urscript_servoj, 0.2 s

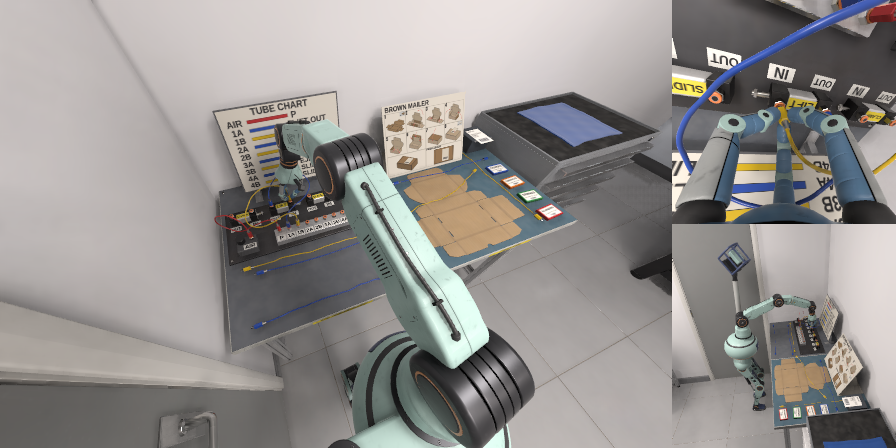R joints -9 59 52 10 61 -71, 674 148 84, 5 17 -98, 25 95 17, 10, tips 0 -13 147, 11 7 147, -11 6 147. Torso joints 315. Base. Head -20 53. Camera 38 185 709, 56 -21 -80, -34 -94 0
servoj([-0.1563, 1.0322, 0.9024, 0.1699, 1.0618, -1.2372])
rq_move(237)
set_thumb([0.000, -0.013, 0.147])
set_index([0.011, 0.007, 0.147])
set_middle([-0.011, 0.006, 0.147])
set_torso([0.315])
set_base([0.000, 0.000, 0.0000])
set_head([-0.3503, 0.9262])

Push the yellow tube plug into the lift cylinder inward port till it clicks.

rq_move(255)
set_thumb([0.000, -0.007, 0.144])
set_index([0.004, 0.003, 0.143])
set_middle([-0.004, 0.002, 0.143])
set_base([0.000, 0.000, 0.0001])
